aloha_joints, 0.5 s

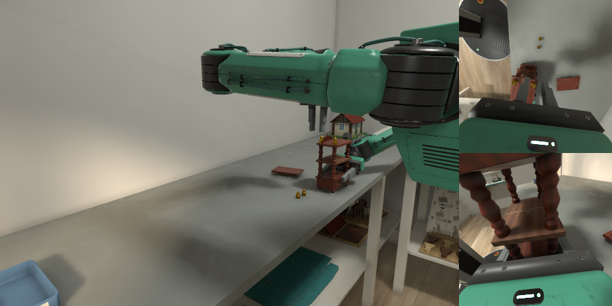R joints 72 51 -107 105 -12 38 -113, 467 -73 45, -17 95 -26, 98 17 0, 72. L joints 96 20 -86 109 98 -94 9, 480 2 221, 0 0 -100, 98 18 0, 26. Torso joints 559. Base. Camera -189 743 371, 83 -50 -23, -52 -85 -3
[1.679, 0.355, -1.498, 1.896, 1.703, -1.646, 0.155, 0.24, 1.249, 0.889, -1.860, 1.831, -0.214, 0.667, -1.978, 0.65, 0.559, 0.000, 0.000, 0.000]

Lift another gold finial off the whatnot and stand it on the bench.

[1.620, 0.292, -1.540, 1.855, 1.630, -1.603, 0.172, 0.24, 1.239, 0.889, -1.858, 1.827, -0.213, 0.669, -1.987, 0.56, 0.558, 0.000, 0.000, 0.000]
